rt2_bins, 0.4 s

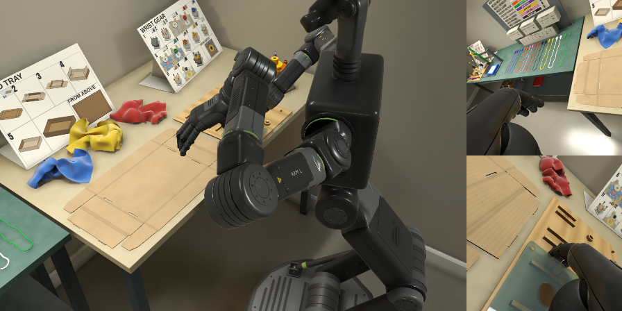R 340 -281 18, 0 -1 -100, 94 -35 0, 96, tips 15 -22 117, 21 115 119, 4 114 121, -12 114 118, -28 106 101. L 277 240 387, 0 0 -100, -94 -34 0, 96, tips 15 12 123, 21 -106 124, 4 -106 125, -13 -107 122, -28 -104 102. Base. Camera -34 1056 1069, 23 -74 -64, -96 -27 -3

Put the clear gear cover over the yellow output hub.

0 128 126 146 128 128 128 0 128 128 128 128 128 128 128 128 128 128 128 128 128 128 128 128 128 128 128 128 128 0 128 128 128 128 128 128 128 128 128 128 128 128 128 128 128 128 128 128
